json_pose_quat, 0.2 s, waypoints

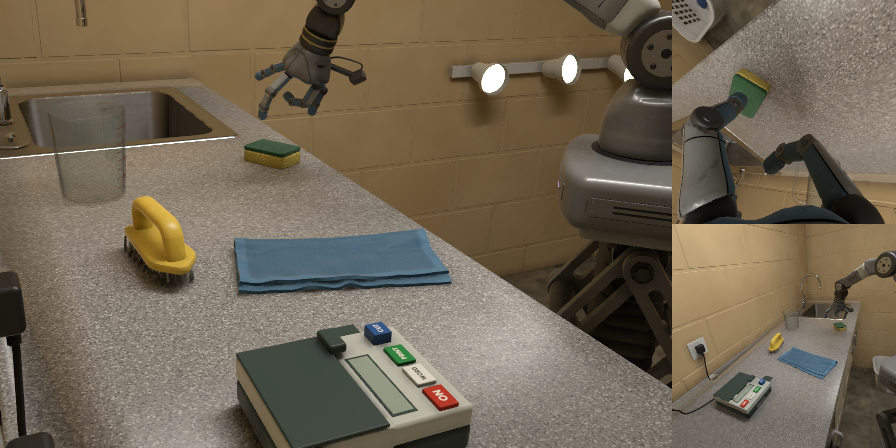R 609 5 126, 39 -9 -92, 42 90 10, 103, tips 0 -58 123, -16 0 96, 0 58 123, -96 0 109. Camera 145 1172 428, 28 -88 -38, -95 -32 4
{"arm": {"position": [0.609, 0.005, 0.126], "rotation": [0.205, 0.223, 0.953, 0.002], "gripper": 0.103, "thumb": [0.000, -0.058, 0.123], "index": [-0.016, 0.000, 0.096], "middle": [0.000, 0.058, 0.123], "ring": [-0.096, 0.000, 0.109]}}

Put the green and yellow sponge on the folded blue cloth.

{"arm": {"position": [0.631, -0.035, 0.120], "rotation": [0.235, 0.179, 0.955, -0.011], "gripper": 0.102, "thumb": [0.000, -0.057, 0.123], "index": [-0.018, 0.000, 0.090], "ring": [-0.096, 0.000, 0.108]}}
